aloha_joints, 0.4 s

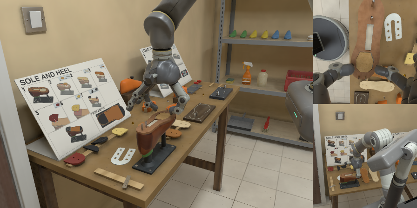R joints -11 24 -12 117 -7 47 -5, 533 -1 154, 0 -2 -100, 98 -19 0, 42, tips 0 -34 158, 30 113 166, 0 31 160, -30 117 164. Torso joints 780. Base. Camera 327 727 471, 28 -89 -36, -96 -29 -2
[-0.186, 0.413, -0.203, 2.034, -0.124, 0.820, -0.089, 0.28, 0.000, -0.034, 0.158, 0.030, 0.113, 0.166, 0.000, 0.031, 0.160, -0.030, 0.117, 0.164, 0.780, 0.000, 0.000, 0.000]

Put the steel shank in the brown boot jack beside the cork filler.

[-0.187, 0.404, -0.205, 2.030, -0.131, 0.836, -0.092, 0.28, 0.000, -0.035, 0.158, 0.030, 0.124, 0.158, 0.000, 0.031, 0.160, -0.030, 0.124, 0.157, 0.780, 0.000, 0.000, 0.000]
